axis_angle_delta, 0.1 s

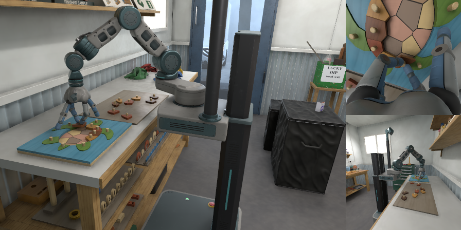R 511 203 858, 0 0 -100, 96 -28 0, 5, tips 0 -12 155, 109 0 150, 0 13 156, -98 0 156. Base. Camera -183 1101 1309, 26 -89 -36, -96 -29 3

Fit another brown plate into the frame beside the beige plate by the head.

position: 0.0 0.0 -0.4; rotation: 0.18 -0.42 0.89 0.4; gripper: 0.0; thumb: 0.0 1.7 -1.0; index: 0.0 0.0 0.0; middle: 0.0 -2.7 -1.9; ring: 0.0 0.0 0.0
base: 0.0 0.0 0.0
